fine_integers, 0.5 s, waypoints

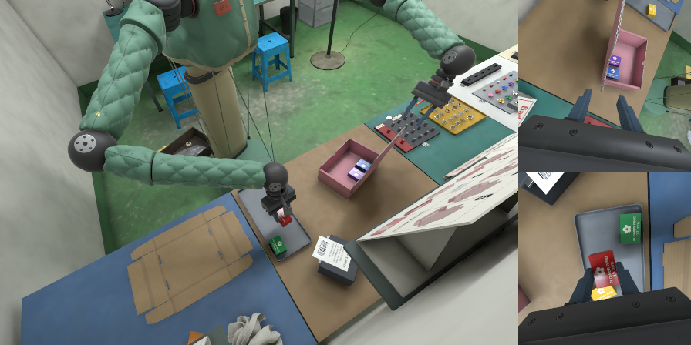R 731 -395 84, 17 -4 -99, -22 -98 0, 40. L 893 150 236, -11 -49 -86, -99 5 10, 46. Base. Camera 990 -685 905, -45 37 -81, 73 68 -9
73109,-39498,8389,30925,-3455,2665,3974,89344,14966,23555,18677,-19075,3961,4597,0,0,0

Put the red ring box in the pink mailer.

75948,-30367,11046,31056,-2341,2764,3045,89329,15035,23544,18670,-19069,3978,4597,2,0,-1
